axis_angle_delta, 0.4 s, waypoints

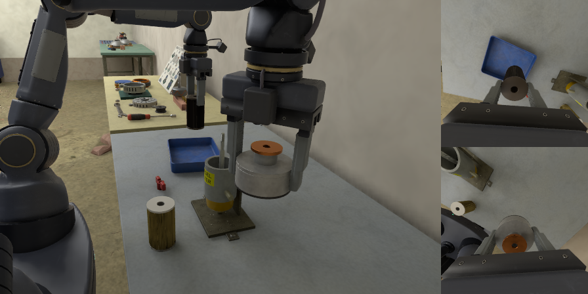R 423 -214 249, 1 0 -100, 65 -76 0, 73. L 483 327 208, 0 0 -100, 18 -98 0, 53. Base. Camera 242 -524 429, 33 86 -39, 94 -34 4

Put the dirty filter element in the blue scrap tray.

right position: 0.0 0.0 0.1; gripper: 6.2
left position: 0.2 1.5 -9.0; rotation: 0.86 -0.51 -0.08 0.2; gripper: 4.7
base: 0.0 0.0 0.0
